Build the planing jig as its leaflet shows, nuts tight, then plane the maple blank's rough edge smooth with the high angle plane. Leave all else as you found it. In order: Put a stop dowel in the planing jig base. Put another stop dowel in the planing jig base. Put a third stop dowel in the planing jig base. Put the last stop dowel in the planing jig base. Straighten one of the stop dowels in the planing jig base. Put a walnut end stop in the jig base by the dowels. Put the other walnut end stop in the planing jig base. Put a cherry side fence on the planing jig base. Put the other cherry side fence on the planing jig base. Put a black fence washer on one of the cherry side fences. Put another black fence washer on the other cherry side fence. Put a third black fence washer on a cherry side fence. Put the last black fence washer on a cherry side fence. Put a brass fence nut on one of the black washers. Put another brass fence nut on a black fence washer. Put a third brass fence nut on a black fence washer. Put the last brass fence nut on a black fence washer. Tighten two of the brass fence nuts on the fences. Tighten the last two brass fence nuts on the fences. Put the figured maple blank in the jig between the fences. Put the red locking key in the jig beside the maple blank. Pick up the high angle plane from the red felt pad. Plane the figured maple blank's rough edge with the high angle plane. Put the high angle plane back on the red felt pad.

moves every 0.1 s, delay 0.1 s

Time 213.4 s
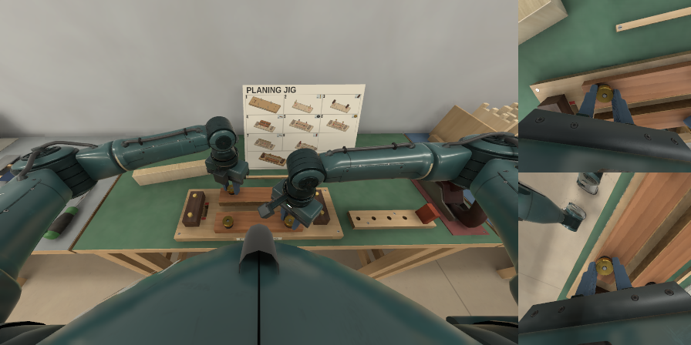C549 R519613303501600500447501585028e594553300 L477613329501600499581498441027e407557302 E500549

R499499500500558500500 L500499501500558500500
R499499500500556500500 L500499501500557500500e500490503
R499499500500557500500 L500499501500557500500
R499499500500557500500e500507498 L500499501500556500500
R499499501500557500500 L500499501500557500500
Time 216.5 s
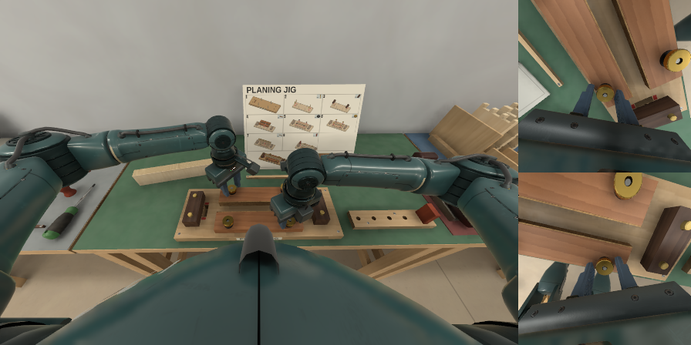C549 R519613303501600500578500562038e594558298 L477613329502600499451500413038e406553303 E500549

R500500499500443500500 L500500499499444500500
R500500500500442500500 L500499500500443500500
R500500500499443500500 L500500500500443500500
R500499500500443500500 L500501500499443500500e501506499
R500500500500443500500 L500500500500443500500
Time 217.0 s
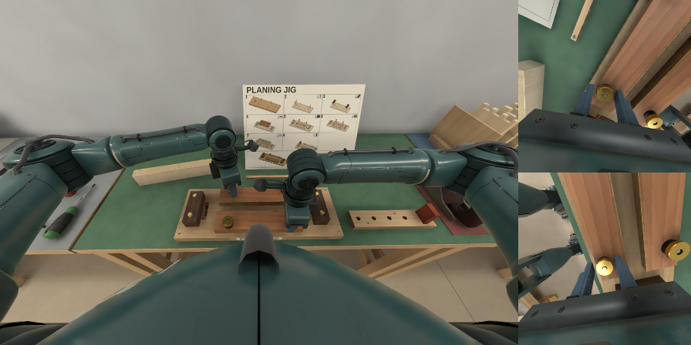C549 R519613303501600499482501598038e594553300 L477613329502600499553498415038e406556302 E500549

R500500500500444500500e500489503 L500500500500443500500
R500500500500444500500 L500500500500443500500
R500500500500443500500 L500500500500443500500
R500500500499442500500 L501500500500443500500
R500499500499443501500 L500500500500443500500e501506498
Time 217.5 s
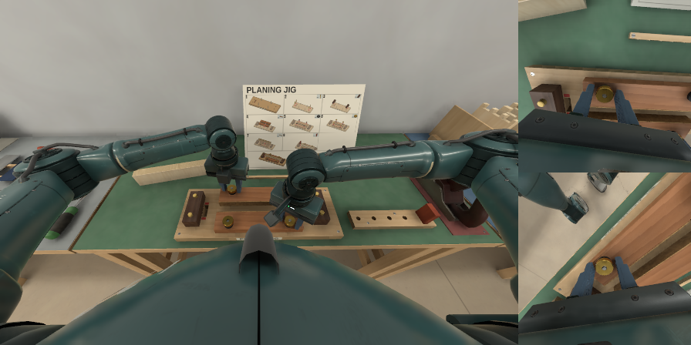C549 R519613303501600500405501532038e593548301 L477613329502600499600498506038e407561301 E500549

R500500500500451501462 L500500500500451500462
R500500500501491500500 L500500500500491500500
R500500500500533500500e499501500 L500500499500533500500
R500500500500553500500 L501500500500553499500
R500500500500557500500 L500500500500557500500
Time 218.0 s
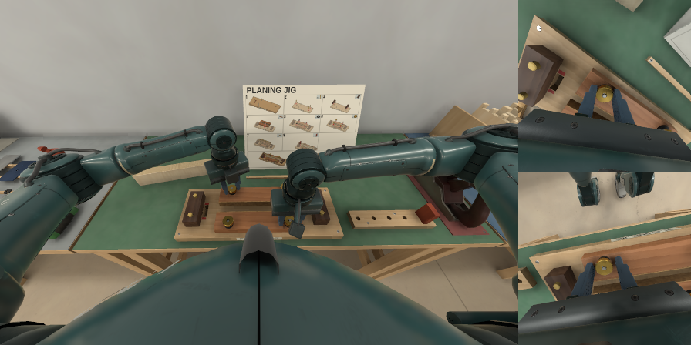C549 R519613303500600500401500515038e593548301 L477613329502600499597499523028e407560301 E500549

R500500500500558500500 L500500500500558500500e498488503
R499500500500557500500 L500500500500558500500
R500500500500557500500 L500500500500557500500
R500500500500558500500 L500500500500558500500
R499500500500557499500 L500500500500557500500
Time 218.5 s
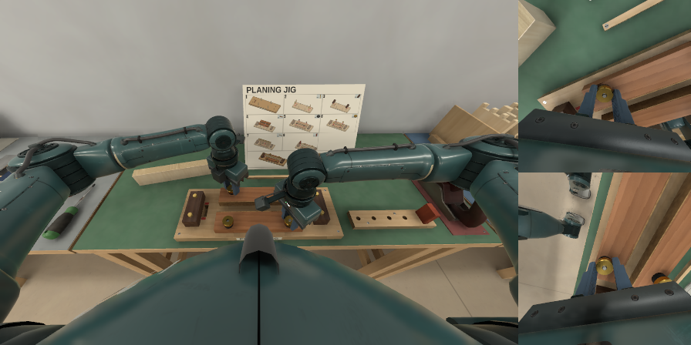C549 R519613303500600500467500594028e594553300 L477613329502600499566498425028e407556302 E500549

R499500500500557500500 L500500500500557500500
R499499500500557500500 L500500501500557500500
R499499500500558500500e500508497 L500500501500558500500e499491503
R499499500500557500500 L499500501500557500500
R499499501500556500500 L499499501500556500500
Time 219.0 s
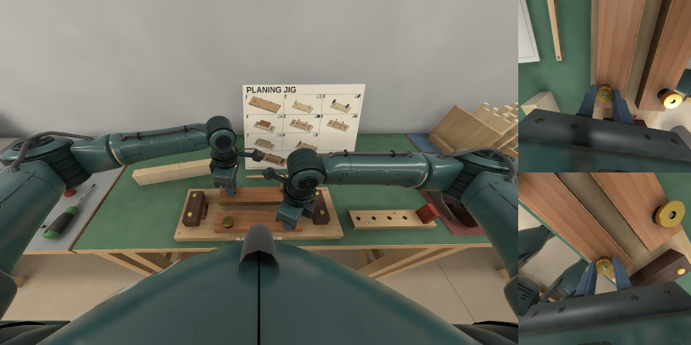C549 R519613303501600500567500574028e594559298 L477613329502600499466499406028e406552303 E500549

R499499501500557500500 L499499501501557500500
R499499501501558500500 L500499501501560500500
R499499501501557500500e500509496 L501500501500560500500e500492503
R500499500500558500500 L500500500500560500500
R499499500500557500500 L500500500500558500500
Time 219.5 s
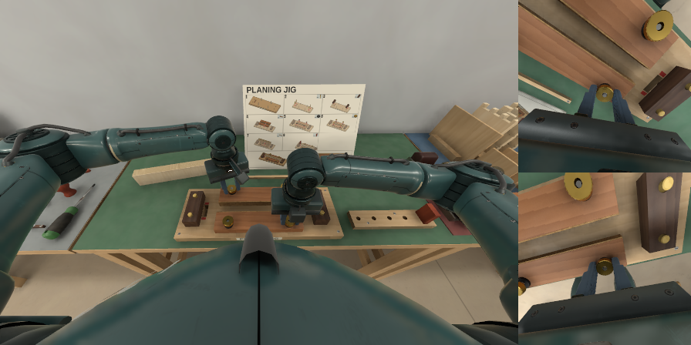C549 R519613303501600500597499477027e593565296 L477613329502600499401501484027e406549303 E500549

R499499500500554500500 L500500499500555500500
R499499500501534501500 L500500500500535500500
R499499500501514501500
L500500500500503500500
R499499501500502500500
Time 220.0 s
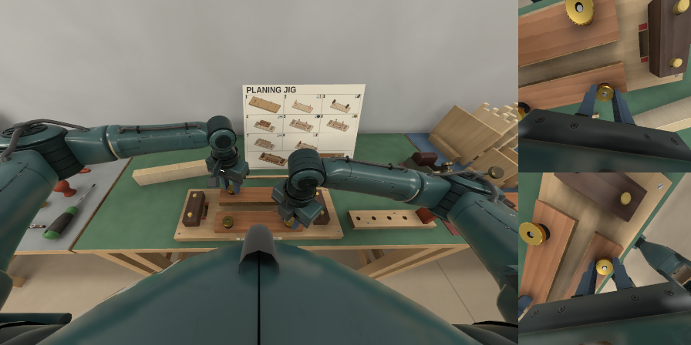C549 R519613303500600500567499426029e593569294 L477613329502600499410502544028e406548304 E500549

hold
L499500500500503500500
L499500500500519500500
L500500500500534500500
L500500500500525500500
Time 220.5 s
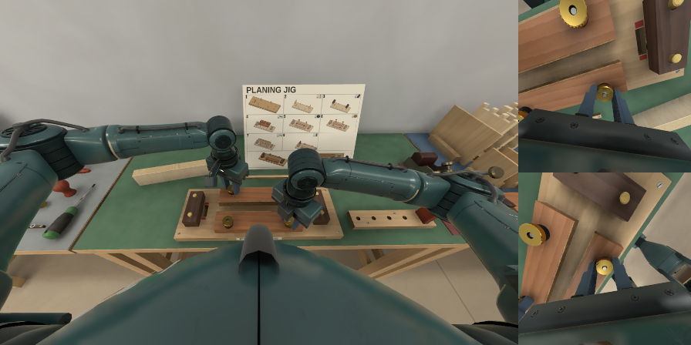C549 R519613303501600500567499425029e593569294 L477613329502600499421502561028e406548304 E500549

L499500500500511500500
hold
hold
R499496501500501500515 L499496500500502500516
R499492501500500500500 L499492500e499491501
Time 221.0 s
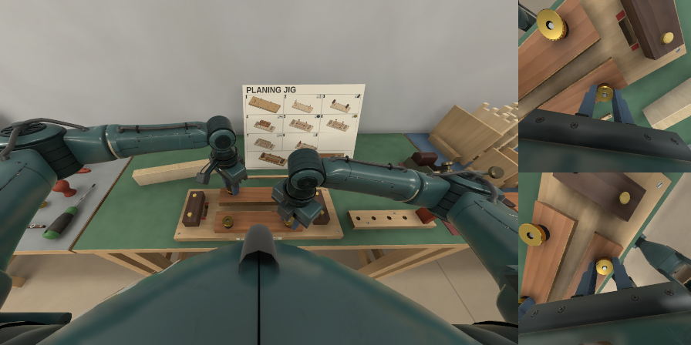C549 R519613303501600499566499425029e592568295 L477613329502600499430502572029e406548304 E500549

R500485501500494500500 L500485500500500500500e499490501
R501482502500485500500 L501481498500494500500e497490500
R500486506500469500500 L501485495500475500500
R500494509500454500500e502484506 L500493492500456500500
R500498510500448500500 L500498491500448500500
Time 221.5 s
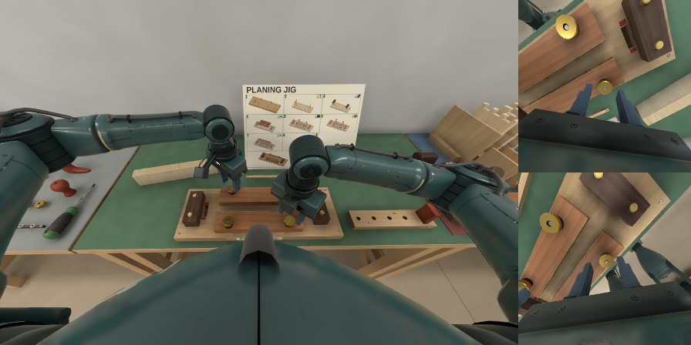C549 R519606305500600500587500452044e593562298 L477605328502600499415502552044e405544304 E500549

R500499511500447500500 L500499490500447500500
R500500510500447500500 L501499490500447500500
R500500510500446500500 L501499490500446500500e499503499
R500500511500445500500 L500500490500445500500e499502499
R500499511500446500500 L500501490500445500500e497504498
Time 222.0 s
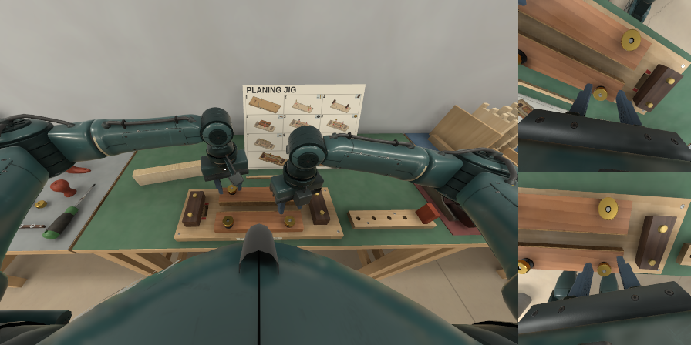C549 R519606311500600499588500548044e593557299 L477605322501600499410501456044e404546303 E500549

R500500510501447500500 L500501490500446500500e498506498
R500500510501446500500 L500500490500446500500e498506498
R500500511500446500500 L500500490500446500500e498505498
R499500510500446500500 L500500490500445500500e498506498
R499500510500446500500 L500501490500446500500e498507498
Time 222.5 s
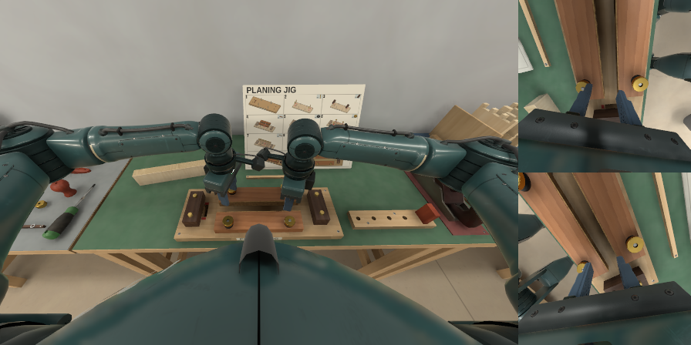C549 R519606317500600499507501600044e592552301 L477605317501600499490499401044e403549302 E500549

R500500510501447500500 L500500490501447500500e498506498
R500500511501447500500 L500500490501446500500e498505498
R500499511500446500500 L501500490501445499500
R500500510500446500500 L501500490500446499500
R500500511501445500500 L500500490500445499500
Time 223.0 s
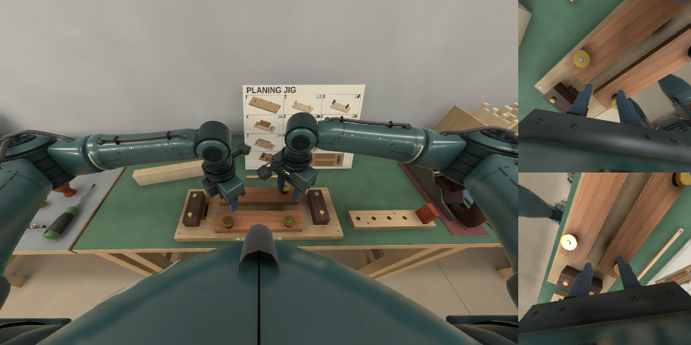C549 R519606322500600499420501559044e591549302 L477605311501600500579500438044e403553301 E500549

R500500511501446500500e497492503 L500500490500446500500
R500500510500447500500e497491503 L500501490500446500500
R500500510500446500500 L501500490501446499500
R500499510500447500500 L500500490501446499500e501506498
R500500509501451500500 L500500490501446499500
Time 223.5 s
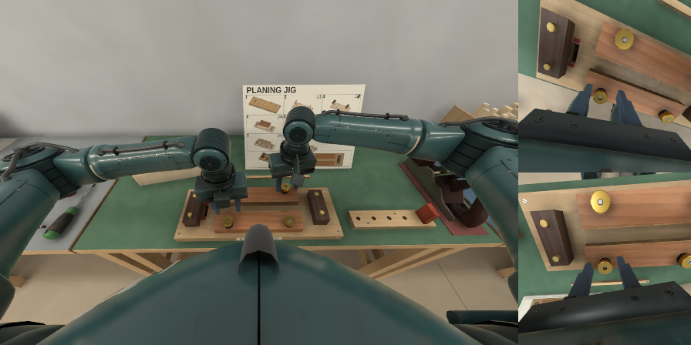C549 R519606328500600500407500464044e590546304 L477605306501600500594499534044e403558299 E500549

R499500508501458500500 L500501490501446500500
R500500505500473500500 L500500491500451500500
R500500503500487500500 L501500492500458499500
L500500495501473499500
L500500498501487500500
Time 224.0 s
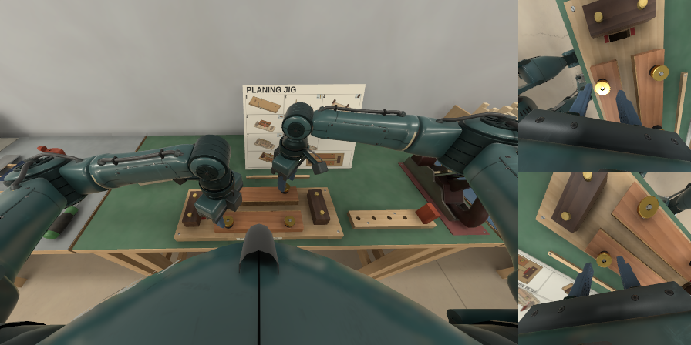C549 R519606331500600500439500421044e589545304 L477605301500600500534500594044e403563298 E500549

hold
hold
hold
R500511500499500500500 L500511499499500499500
R500521499 L500521499498500498500
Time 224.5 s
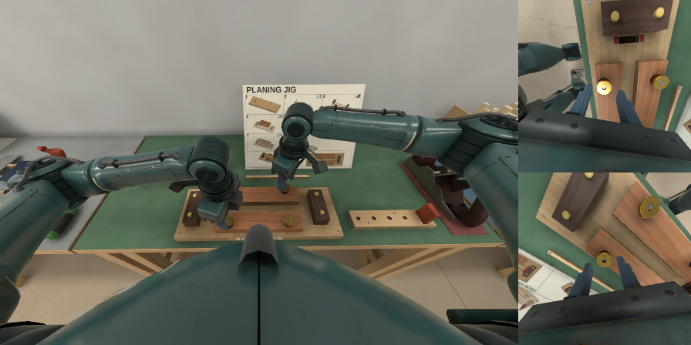C549 R519606331500600500438500421044e589546304 L478605301500600501528499596044e403564297 E500549

R500520500499500500500 L499520500
R500513500499504500460 L500512500500504500460
R500506500500524500460e499501500 L500506500500524500460e499494502
R500502500500545499460 L500502500500545500460e497488504
R500500500500555499500 L500500501500554500500
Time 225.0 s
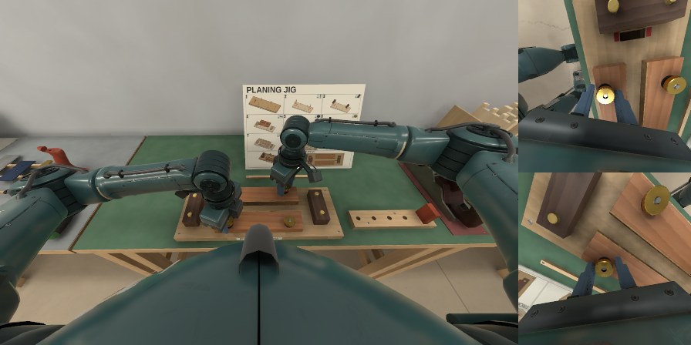C549 R519614331500600499421500439030e588549304 L477613301501600499550500586029e402564296 E500549

R500499500500556499500 L500500500500556500500
R500499500500557499500 L500500500500557500500
R500499500500557499500 L500500500500557501500
R499499500500557499500 L500500500500557500500e500486505
R499499500500558499500 L500500500500558500500
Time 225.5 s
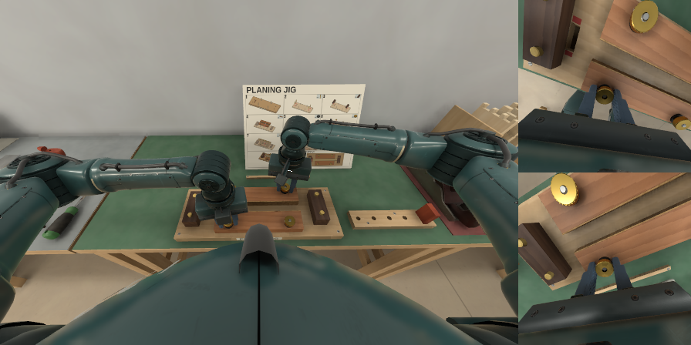C549 R519614331500600499408500539029e588553303 L477613301502600499600498499029e401558298 E500549

R499499500500558499500 L500499500500558501500
R499499500499556499500e498503500 L500499500500557501500
R499499500499557499500 L500499500500558500500
R499499500499558499500 L500499500501558500500
R499499500499558499500 L500499500501557501500
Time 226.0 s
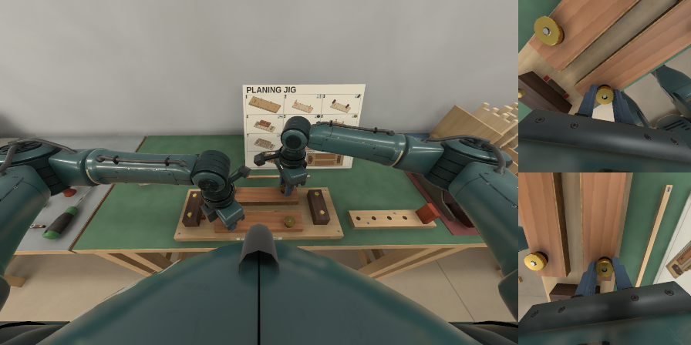C549 R519614331500600499490501600029e588556302 L477613301502600499546498411029e401553300 E500549

R499499500499557500500 L500499500500557501500e501489504
R499499500500558500500 L500499500500558500500
R499499500500556500500 L500499500501557500500
R499499501500557500500e498505499 L500499500501557500500
R499499501500558500500 L500499500500558500500
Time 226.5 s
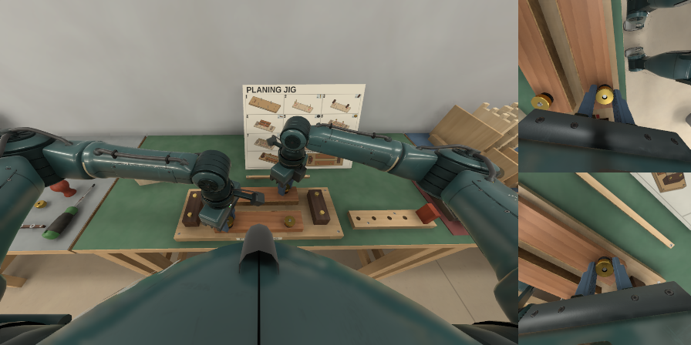C549 R519614331501600499583500556029e587561301 L477613301501600499444500417028e402548301 E500549

R499498501500557500500 L500499500500557500500e503488503
R499498501500558500500 L500499500501557500500
R499498501500557500500 L500499500501557500500
R499498501500552499500 L500499500500553500500
R500498501500533499500 L500499500500534500500
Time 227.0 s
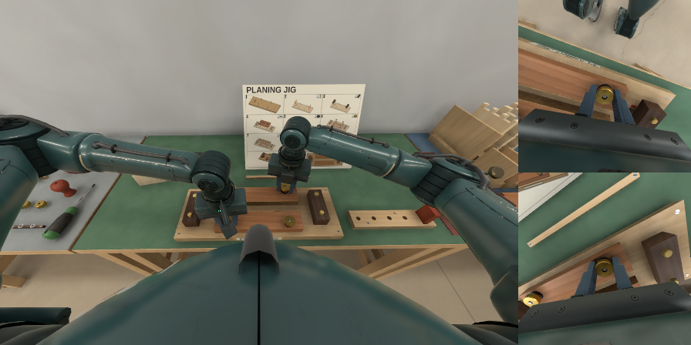C549 R519614331500600499590499455029e586566299 L477613301502600499400502508028e403543302 E500549

R500498501500513500500
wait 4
L500498500
hold
hold
R500498501500476500510 L500498500500477500510
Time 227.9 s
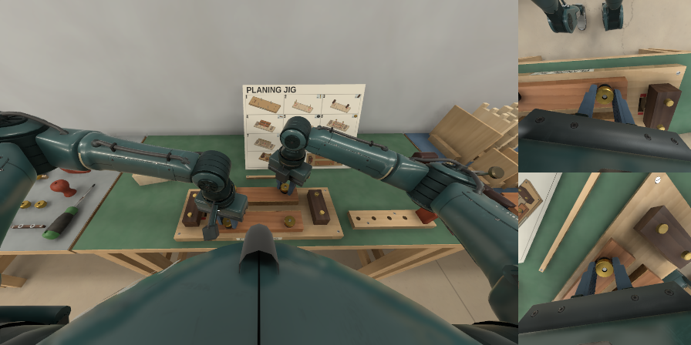C549 R519614331500600499578499438029e586567299 L477613301502600499404502527028e403543302 E500549

R500498501500452500509e501488505 L500498500500453500500
R500499500500443500500 L499499500500443500500
R500501500500443500500 L499500500500443500500e500505499
R500501499500443500500 L500500500500443500500
R501500500500443500500e502489503 L500500500500443500500
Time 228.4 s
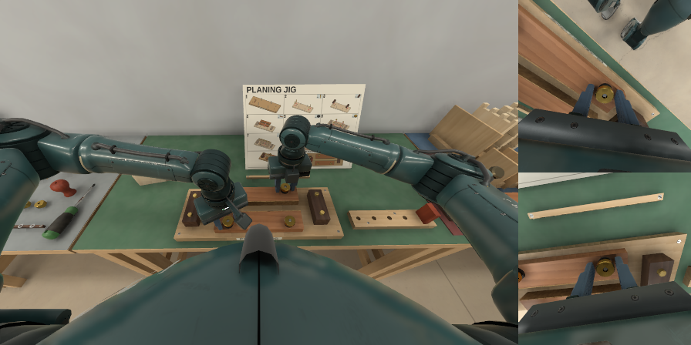C549 R519614331501600499595500531038e587561301 L477612301501600499424500435038e402546302 E500549

R500500500500443501500 L500500500500442500500
R500500500500442501500 L500501499500442500500
R500500500500442500500 L500500500500443500500
R500500499500443500500 L500500500500443499500
R500500500500443500500e500490503 L500500500500442499500e499507497
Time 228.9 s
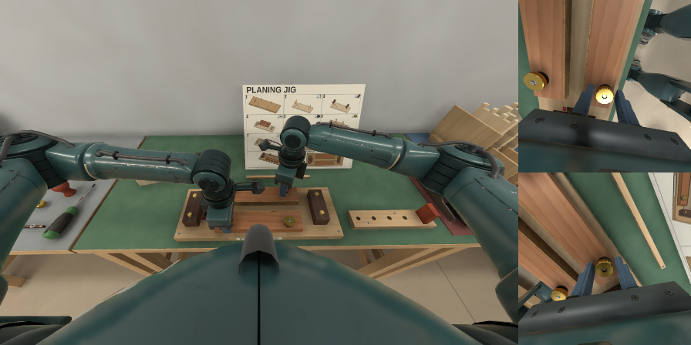C549 R519614331500600499518501598038e588557302 L477613301501600499521499402038e402552300 E500549

R500500500500443500500 L500500499500443500500
R500500500500443501500 L500500500500444500500
R500500500500442501500 L500500500500442500500
R500500500500443500500 L500500500500443500500
R500500500500443500500e500491503 L500500500500443499500e500508497
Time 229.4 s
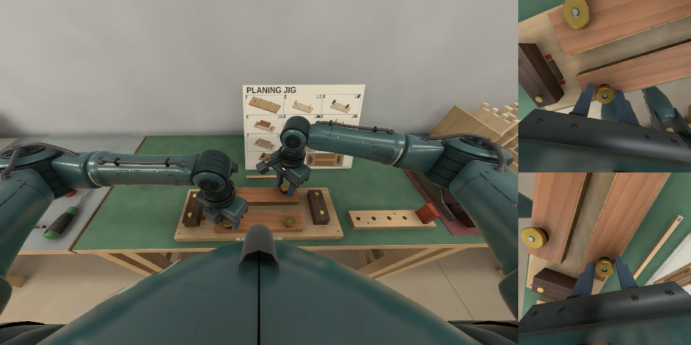C549 R519614331501600499422501563038e588554303 L477613301501600499596499471038e402557299 E500549

R500499500500443501500 L500500500500443499500
R500499500500442501500 L500500500500442500500
R500500500500443501500 L500500500500443500500
R500501499500443500500 L500500500500443500500e501508497
R500500500500443500500 L500500500500442500500
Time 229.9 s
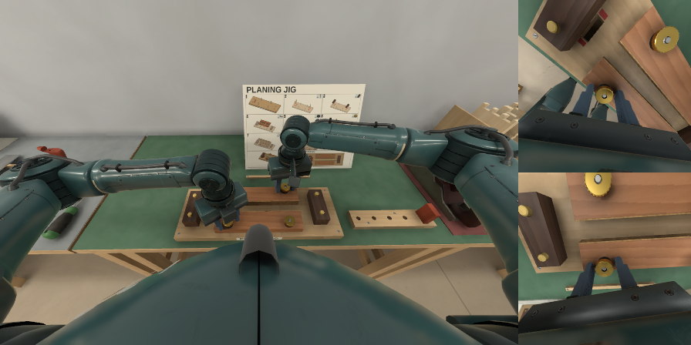C549 R519614331501600499408500462038e588550304 L477612301501600499571500570038e402562297 E500549

R499499500500450501462 L500500500500450500461
R500500500500490501500e501497500 L500500500500490500500
R501500500500533500500 L500500500500533500500
R500500499500554499500 L500500500500554500500
R500500499500557499500 L500500500500557500500
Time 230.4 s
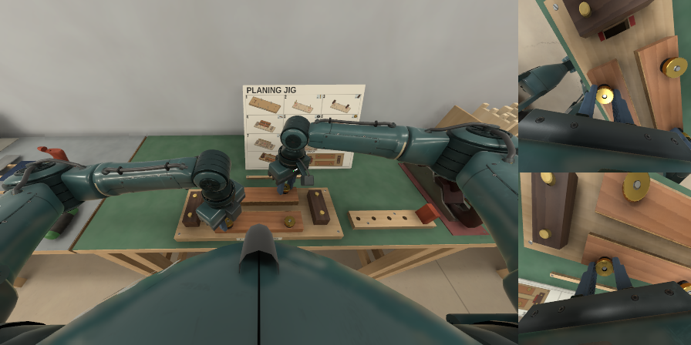C549 R519614331500600499406500465029e588550304 L477613301501600499574500567027e402563297 E500549

R500500499500558499500 L500500500500558500500e499487505
R500500499500558499500 L500500500500557500500
R499500499499558499500e498504500 L500500500500557500500
R499500499499558499500 L500500500500558500500
R499500499500557499500 L500500500500557500500
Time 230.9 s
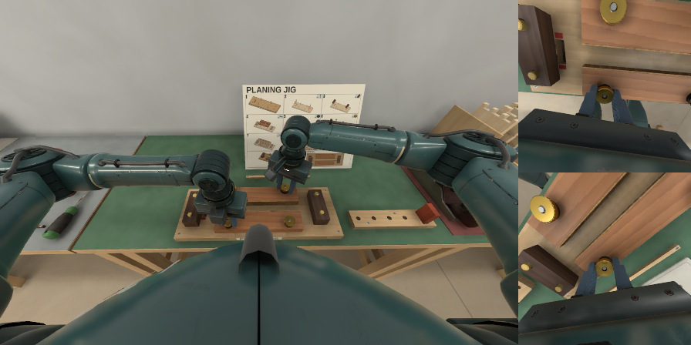C549 R519614331500600499425501566029e588553303 L477613301501600499594498467027e401556299 E500549

R499500499500558499500 L500500500500557500500
R499500499499558499500 L500500500500557500500e501488504
R499500500499558500500e497505500 L500500500500558500500
R499500500499558500500 L500499500500558500500
R499500500499557500500 L500499500500557501500
